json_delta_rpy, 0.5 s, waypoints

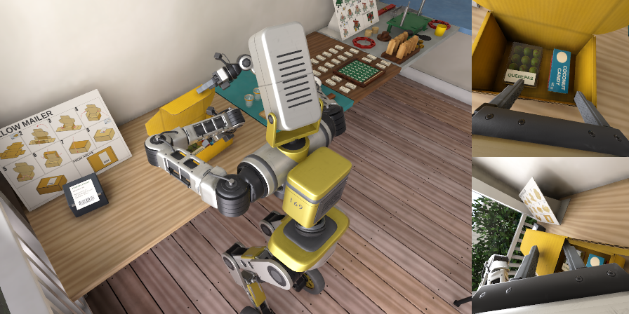R 544 -64 1016, 33 85 -40, 53 -52 -66, 47. L 429 -29 864, 58 0 -82, 1 -100 1, 100. Base. Camera -350 577 1773, 51 -47 -72, -69 -73 -1

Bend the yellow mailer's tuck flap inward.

{"right": {"position": {"x": 12.0, "y": -8.9, "z": 20.0}, "rotation": {"roll": -0.3, "pitch": 26.0, "yaw": -1.1}, "grip": 0.73}, "left": {"position": {"x": -9.1, "y": 15.6, "z": 31.5}, "rotation": {"roll": 0.3, "pitch": 0.9, "yaw": -0.2}}, "base": {"forward": 0.0, "left": -0.1, "turn_left": 0.0}}
